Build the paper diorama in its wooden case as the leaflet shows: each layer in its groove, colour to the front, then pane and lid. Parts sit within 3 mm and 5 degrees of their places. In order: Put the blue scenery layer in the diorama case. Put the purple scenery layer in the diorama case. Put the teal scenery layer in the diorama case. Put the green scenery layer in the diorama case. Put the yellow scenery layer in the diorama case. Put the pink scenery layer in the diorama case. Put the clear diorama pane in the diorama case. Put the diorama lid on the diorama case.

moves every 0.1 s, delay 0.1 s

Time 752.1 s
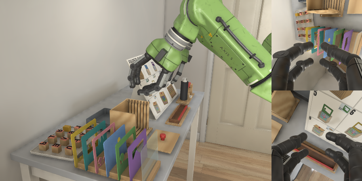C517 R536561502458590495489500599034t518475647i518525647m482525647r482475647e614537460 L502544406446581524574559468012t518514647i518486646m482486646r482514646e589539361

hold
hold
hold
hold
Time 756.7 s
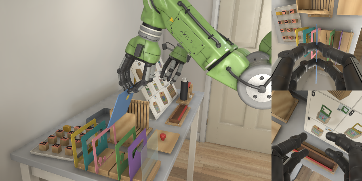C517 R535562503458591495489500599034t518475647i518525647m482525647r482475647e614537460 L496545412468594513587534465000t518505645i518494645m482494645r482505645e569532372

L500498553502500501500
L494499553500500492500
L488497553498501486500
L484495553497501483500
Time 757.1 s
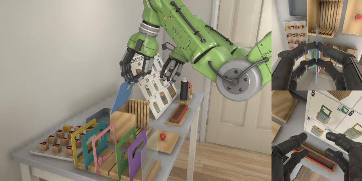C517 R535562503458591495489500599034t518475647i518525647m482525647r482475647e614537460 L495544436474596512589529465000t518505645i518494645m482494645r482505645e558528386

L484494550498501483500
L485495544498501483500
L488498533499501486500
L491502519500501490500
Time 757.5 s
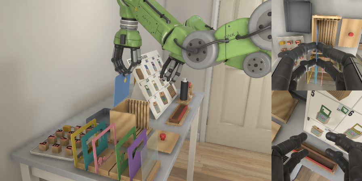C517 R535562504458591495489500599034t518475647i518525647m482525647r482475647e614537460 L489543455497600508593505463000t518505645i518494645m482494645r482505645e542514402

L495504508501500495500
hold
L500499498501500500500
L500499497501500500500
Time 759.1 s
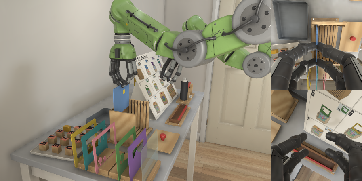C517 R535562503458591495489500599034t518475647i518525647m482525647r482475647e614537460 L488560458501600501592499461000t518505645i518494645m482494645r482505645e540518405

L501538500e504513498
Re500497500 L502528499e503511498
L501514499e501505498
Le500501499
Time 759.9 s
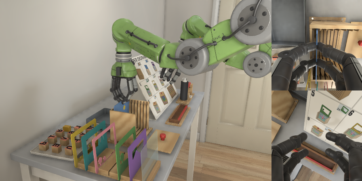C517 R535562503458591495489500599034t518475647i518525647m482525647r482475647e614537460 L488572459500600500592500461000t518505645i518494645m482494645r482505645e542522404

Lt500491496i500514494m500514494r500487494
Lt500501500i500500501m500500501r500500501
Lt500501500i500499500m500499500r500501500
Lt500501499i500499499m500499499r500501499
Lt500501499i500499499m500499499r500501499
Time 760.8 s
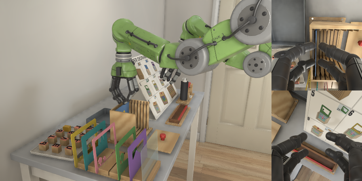C517 R535562503458591495489500599034t518475647i518525647m482525647r482475647e614537460 L488572459500600500592500461006t518511645i518488645m482489645r482511645e542522404

Lt500503501m500497501
Lt500503501i500498501r500502501
L501498499t500502501
L501495499501500503500
L501490498502500506500r500501500
L503485493504500510500
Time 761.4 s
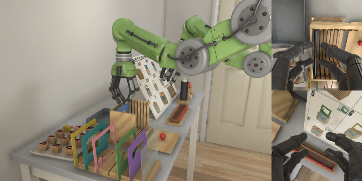C517 R535562503458591495489500599034t518475647i518525647m482525647r482475647e614537460 L488571459498600501592502461012t518514646i518486646m482486646r482513646e543523403

L505482486506499514500
L509485472506499515500
L511490458506500514500
L513495449505500513500
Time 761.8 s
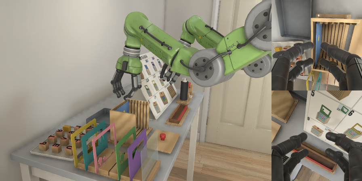C517 R535562503458591495489500599034t518475647i518525647m482525647r482475647e614537460 L490565451479597509590523462012t518514646i518486646m482486646r482514646e555532391

L513497446504500511500
L513499446501500504500
L512500446498500497500
L511501447495499491500
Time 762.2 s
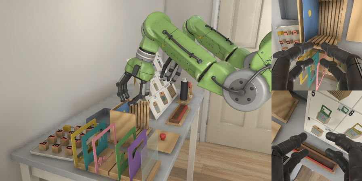C517 R535562503458591495489500599034t518475647i518525647m482525647r482475647e614537460 L494563432468594514586535464012t518514646i518486646m482486646r482514646e567537377

L511503447494499487500
L511503448493500485500
L511505450493500485500
L509511462493500485500
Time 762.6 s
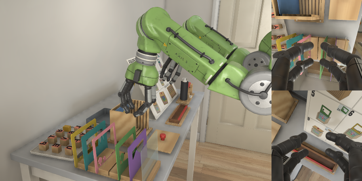C517 R535562503458591495489500599034t518475647i518525647m482525647r482475647e614537460 L500564408486599507591516462012t518514646i518486646m482486646r482514646e571534371

L506518475493499485500
Re500501500 L504521488494500488500e490488503
L502521495495500491500e493492503
L502520499e497499501
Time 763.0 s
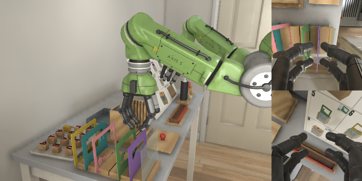C517 R535562503458591495489500599034t518475647i518525647m482525647r482475647e614537460 L502572399504600499592495461012t518514646i518486646m482486646r482514646e568529372

L502517500
L502509499
L502502499
hold
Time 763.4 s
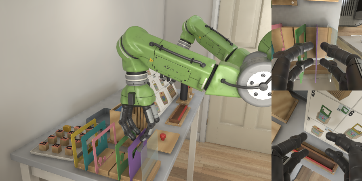C517 R535562503458591495489500599034t518475647i518525647m482525647r482475647e614537460 L503577399507600497592493462012t518514646i518486646m482486646r482514646e568531372

hold
hold
hold
L500500500
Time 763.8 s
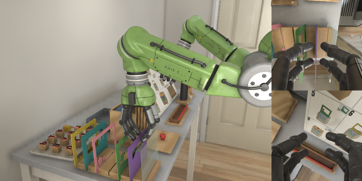C517 R535562503458591495489500599034t518475647i518525647m482525647r482475647e614537460 L503578399507600497592493461012t518514646i518486646m482486646r482514646e568531372

hold
L500499500
hold
hold
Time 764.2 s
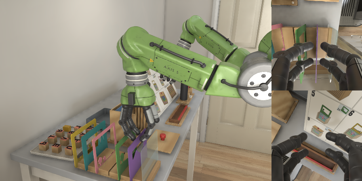C517 R535562503458591495489500599034t518475647i518525647m482525647r482475647e614537460 L503577399507600497592493461012t518514646i518486646m482486646r482514646e568531372

hold
Lt500495500i500504500m500504500r500496500
hold
Lt500495500i500504500r500496500
Lt500495500i500504500m500504500r500495500
Lt500495500i500504500m500504500
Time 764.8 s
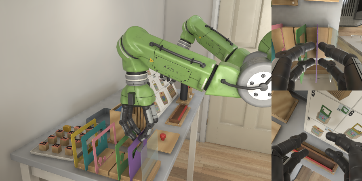C517 R535562503458591495489500599034t518475647i518525647m482525647r482475647e614537460 L503578399507600497592493461002t518509647i518490646m482490646r482510646e568531372

Lt500500499i500505500m500504500r500495500
L500495499t500498499i500501499m500501499r500499499
L500487500t500485492i500520489m500519489r500480489
L501479500501500502500t500472483i500536475m500535475r500464474
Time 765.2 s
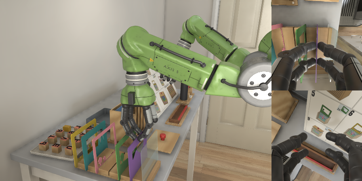C517 R535562503458591495489500599034t518475647i518525647m482525647r482475647e614537460 L502576399507600497592493461000t518507646i518492646m482492646r482507646e568530372

Re500501500 L505473500502500505500t500466475i500545462m500544463r500456462e509487496
L510468499503500509500r500457464
L515461500505500513500m500543465
L519458500507500516500t500468477
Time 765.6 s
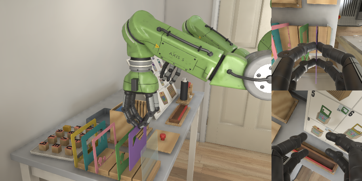C517 R535562503458591495489500599034t518475647i518525647m482525647r482475647e614537460 L504564399497600501592503461000t518504645i518494645m482494645r482505645e575526369

L520457500507500516500
L517462505507500515500
L511469516506500514500
L504481530505500511500
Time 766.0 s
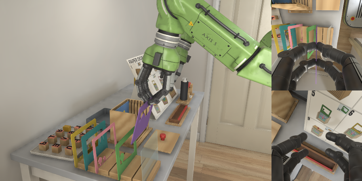C517 R535562503458591495489500599034t518475647i518525647m482525647r482475647e614537460 L511547401474596511588528463000t518504645i518494645m482494645r482505645e586528363

L496492543503500507500
L490498550
L486500552500500498500
L482499551500500493500
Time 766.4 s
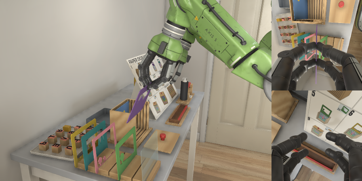C517 R535562503458591495489500599034t518475647i518525647m482525647r482475647e614537460 L509544419466593513586537464000t518504645i518494645m482494645r482505645e575529370

L478497550499501488500
L475495549498501486500
L474494548498501486500
L476495544498501486500
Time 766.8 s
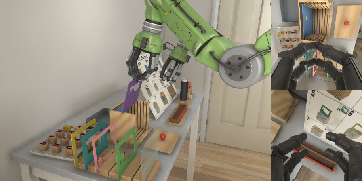C517 R535562503458591495489500599034t518475647i518525647m482525647r482475647e614537460 L500544440482598510591520463000t518504645i518494645m482494645r482505645e556520389

L479496539499501486500
L483499529499501488500
L487503517501500492500
L492504506501500496500
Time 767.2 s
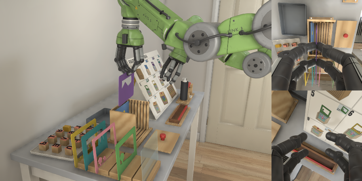C517 R535562504458591495489500599034t518475647i518525647m482525647r482475647e614537460 L492543455501600506592502461000t518504645i518494645m482494645r482505645e542510402

L497502500
L500499498501500500500
hold
hold
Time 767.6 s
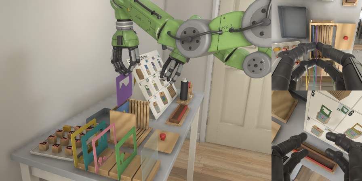C517 R535562503458591495489500599034t518475647i518525647m482525647r482475647e614537460 L491544456503600507592500461000t518504645i518494645m482494645r482505645e541510403

L500500499
L500501499
L501505499
L502509498501501501500
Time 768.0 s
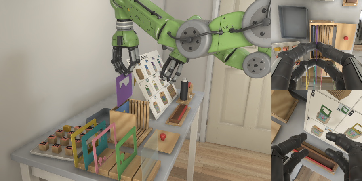C517 R535562503458591495489500599034t518475647i518525647m482525647r482475647e614537460 L490545456503600508592500461000t518504645i518494645m482494645r482505645e541511402

L501510497i500544461r500458465
L500509496e501504496
L500509497499500501500e500501499
L501511500498500501500e501503501
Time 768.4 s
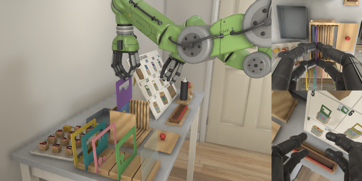C517 R535562503458591495489500599034t518475647i518525647m482525647r482475647e614536460 L490549456502600508592501461000t518504645i518494645m482494645r482505645e542514401

L503517503496500502500e502506505
L503524505495500502500
L503535505495500502500
L502542503497500502500
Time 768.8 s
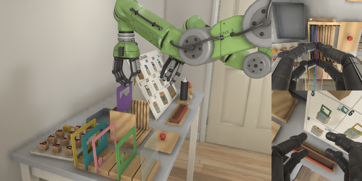C517 R535562503458591495489500599034t518475647i518525647m482525647r482475647e614537460 L491558457500600502592501461000t519504645i518494645m482494645r482505645e543517403

L502539500
L501529499
L501516499
hold
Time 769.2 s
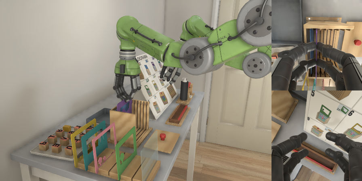C517 R535562503458591495489500599034t518475647i518525647m482525647r482475647e614537460 L491572458499600500592501460000t519504645i518494645m482494645r482505645e545522403

hold
hold
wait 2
Lt500483490i500526484m500525486r500476486
Lt500499500i500501500m500501500r500499500
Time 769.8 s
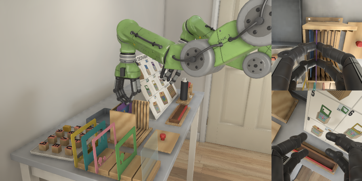C517 R535562503458591495489500599034t518475647i518525647m482525647r482475647e614537460 L491573458499600501592501461000t519504645i518494645m482494645r482505645e545523402

Lt500501500i500499500m500499500r500501500
Lt500501500i500499500
Lt500501499i500499499m500499499r500501499
Lt500502499i500499499m500498499r500502499
Lt500506500i500496500m500495500r500505500
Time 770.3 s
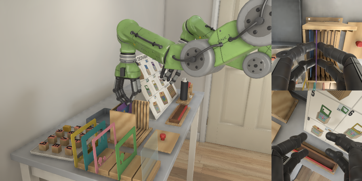C517 R535562503458591495489500599034t518475647i518525647m482525647r482475647e614537460 L491573458499600501592501460001t519507646i518491646m482491645r482508645e545523402

Lt500506501i500495501m500494501r500505501
Li500496501m500497501r500504501
Lm500499501
Lr500502501
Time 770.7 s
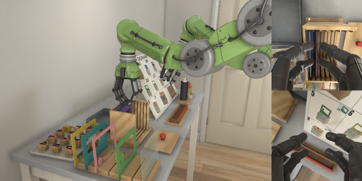C517 R535562503458591495489500599034t518475647i518525647m482525647r482475647e614537460 L491573458499600501592501460011t519514646i518486646m482486646r482513646e545523402

hold
L501496499500500501500
L501492499502500504500m500499500
L499486496504499508500
L496480490505499513500
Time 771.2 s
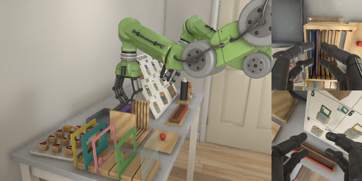C517 R535562503458591495489500599034t518475647i518525647m482525647r482475647e614537460 L491571458495600502592505461011t519514646i518486646m482486646r482514647e546523402

L492481479506499515500
L486487466507500516500
L481493456506500514500
L478497451504500511500
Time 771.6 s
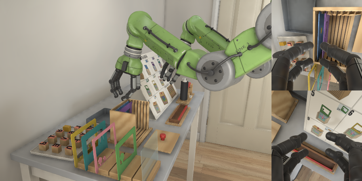C517 R535562503458591495489500599034t518475647i518525647m482525647r482475647e614537460 L485564446472595512588530463011t519514646i518486646m482485646r482514647e555531389

L476499451500499503500
L476501452496500492500
L475502453493500485500
L475502454492500483500
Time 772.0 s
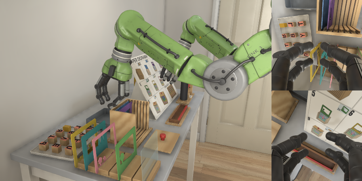C517 R535562503458591495489500599034t518475647i518525647m482525647r482475647e614537460 L475564426479597509590523462012t519514646i518486646m482485646r482514647e551530383

L480506461493500483500
L486513473493500484500
L493518484494499487500
L499520493495500490500
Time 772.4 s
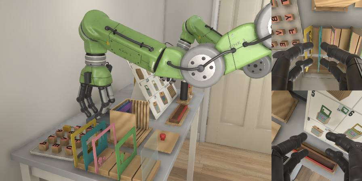C517 R535562503458591495489500599034t518475647i518525647m482525647r482475647e614537460 L469570413501600500592499462012t519514646i518486646m482485646r482514647e538523384

L502520498497500494500
L503518500
L502513500
hold
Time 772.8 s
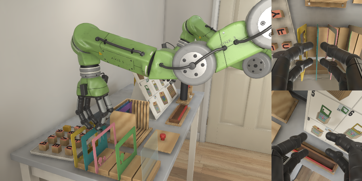C517 R535562503458591495489500599034t518475647i518525647m482525647r482475647e614537460 L469577413507600497592492462012t519514646i518486646m482485646r482514647e536523385

L501500499500500500500
hold
hold
Lt500496500i500504500m500504500r500495500
hold
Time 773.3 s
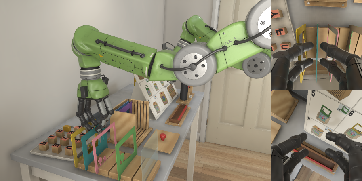C517 R535562503458591495489500599034t518475647i518525647m482525647r482475647e614537460 L469578413507600497592492462011t519514646i518486646m482485646r482514647e536523385

Lt500495500i500505500m500504500r500494500
L501500500t500496500i500505500m500504500r500494500
Lt500496500i500505500m500504500r500494500
Lt500501500i500505500m500504500r500498499
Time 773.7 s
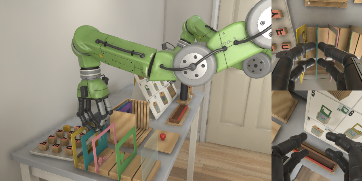C517 R535562503458591495489500599034t518475647i518525647m482525647r482475647e614537460 L469578413507600497592492462001t519508647i518492647m482490646r482508647e536524385

Lt500501500i500500499m500504500r500500499
Lt500493497i500510495m500509496r500488495
Lt500478488i500528483m500526484r500468481
Lt500468478i500541468m500540468r500455464
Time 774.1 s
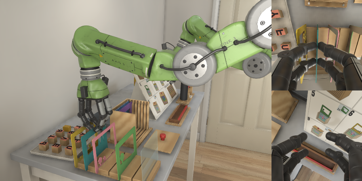C517 R535562503458591495489500599034t518475647i518525647m482525647r482475647e614537460 L469578413507600497592492462000t519506646i518494646m482494646r482506647e536524385

L501494500t500466475i500545462m500543462r500453459
L500485500t500467476m500543463r500454460
L501476500501500502500t500468477
L505472499502500505500
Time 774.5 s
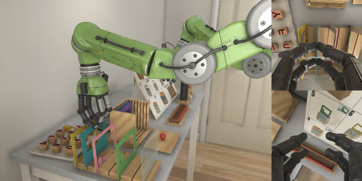C517 R535562503458591495489500599034t518475647i518525647m482525647r482475647e614537460 L469572413506600498592494462000t519505645i518494645m482494645r482505646e536522385

L511467499504500510500
L517461499506500514500
L520458499507500516500
L520457499507500516500
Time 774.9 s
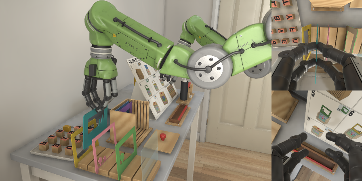C517 R535562503458591495489500599034t518475647i518525647m482525647r482475647e614537460 L474557413487599506591514462000t519505645i518494645m482494645r482505646e547525381

L521462505506500515500
L524471514505500514500
L526482526504500511500
L528493538503500507500
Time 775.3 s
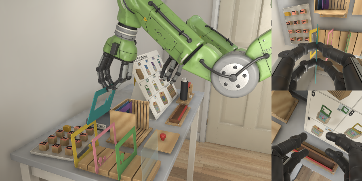C517 R535562503458591495489500599034t518475647i518525647m482525647r482475647e614537460 L483544419467594514586535464000t519505645i518494645m482494645r482505646e559529379

L525498544502500501500
L519499543500500493500
L512497542498501486500
Re500501500 L508495544497501483500e473465532
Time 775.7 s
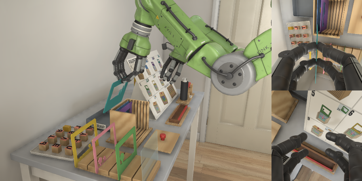C517 R535562503458591495489500599034t518475647i518525647m482525647r482475647e614537460 L491544437474596513589529464000t519505645i518494645m482494645r482505646e556526386

L505495542497501482500
L505496537497501482500
L503499527498501486500
L500502516500501490500
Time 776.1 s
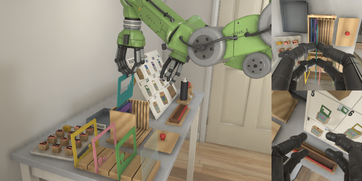C517 R535562504458591495489500599034t518475647i518525647m482525647r482475647e614537460 L494543453498600508592505462000t519505645i518494645m482494645r482505646e546512399

L499505507501500494500
hold
hold
hold
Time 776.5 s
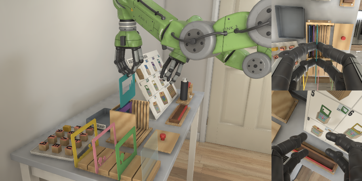C517 R535562503458591495489500599034t518475647i518525647m482525647r482475647e614537460 L493544455503600508592500462000t519505645i518494645m482494645r482505646e543511401

hold
hold
Re496507503 L500505499
L500509498
L500511497
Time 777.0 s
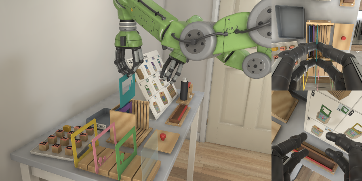C517 R535562503458591495489500599034t518475647i518525647m482525647r482475647e614539461 L493546455503600508592500462000t519505645i518494645m482494645r482505646e543514400

L500508496e501504497
L501510497499500501500e502503498
L501510500498500501500e502502500
L502517503496500502500e502504504
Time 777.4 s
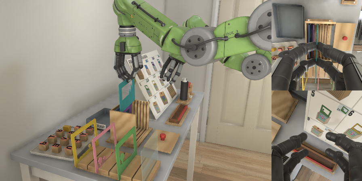C517 R535562503458591495489500599034t518475647i518525647m482525647r482475647e614539461 L493550454503600507592500462000t519505645i518494645m482494645r482505646e544515400

L503525505495500503500i500544463m500544462r500455461e504506506
L503536504495500502500
L502542502497500502500
L501540500
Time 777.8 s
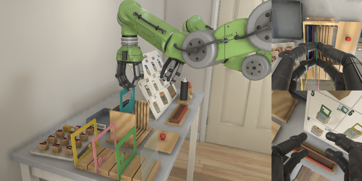C517 R535562504458591495489500599034t518475647i518525647m482525647r482475647e613539461 L494562456501600501592500462000t519505645i518494645m482494645r482505646e546520401

L501533499
L501519499
hold
L501500499
